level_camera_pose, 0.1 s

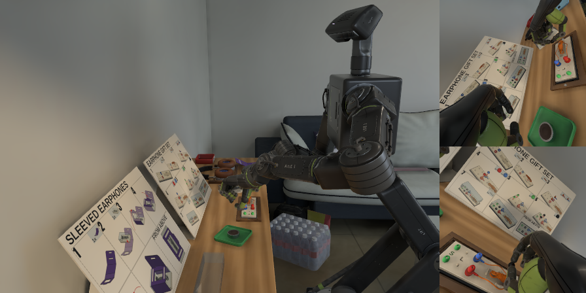R 91 510 1249, -24 97 -2, -96 -24 13, 0, tips 18 35 106, 19 56 108, 7 44 69, -10 41 61, -21 40 55. L 25 457 1002, -34 94 5, 50 22 -84, 7, tips 18 -31 107, 18 -63 108, 6 -43 74, -10 -40 66, -21 -40 59. Base. Camera 567, -1 25 97, 100 3 0
R523628562476597498404476513000t500500500i500500500m500500500r500500500l500500500 L506614501466594505550522416007t500500500i500500500m500500500r500500500l500500500 B500500500

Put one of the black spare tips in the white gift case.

R521629551485599501405485527000t500502499i500498499m500500501 L506614501466594505550522416006
